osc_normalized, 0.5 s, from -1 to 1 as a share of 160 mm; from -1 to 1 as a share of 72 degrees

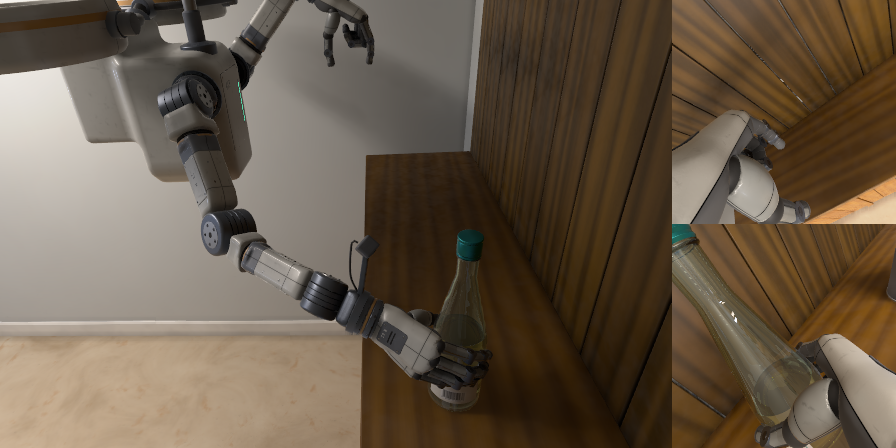R 556 -545 114, 85 34 -41, 38 -93 1, 64, tips 17 5 125, 21 82 125, 4 85 125, -13 86 122, -28 84 109. L 381 -46 432, 0 0 -100, -100 0 0, 44, tips 15 -6 125, 15 -87 126, 6 -44 74, -10 -40 66, -22 -39 59. Camera 427 -1026 599, -9 86 -50, 100 7 -7

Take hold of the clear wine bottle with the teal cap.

[0.000, 0.008, 0.054, 0.000, 0.000, 0.000, -0.01, -0.007, 0.000, 0.003, 0.000, 0.000, 0.000, 0.000, 0.000, 0.000, 0.000, 0.000, 0.000, 0.003, -0.006, 0.000, 0.134, 0.033, -0.069, -0.055, 0.020, -0.032, 0.09, 0.000, 0.000, 0.000, 0.000, 0.000, 0.000, 0.000, 0.000, 0.000, 0.000, 0.000, 0.000, 0.000, 0.000, 0.000]
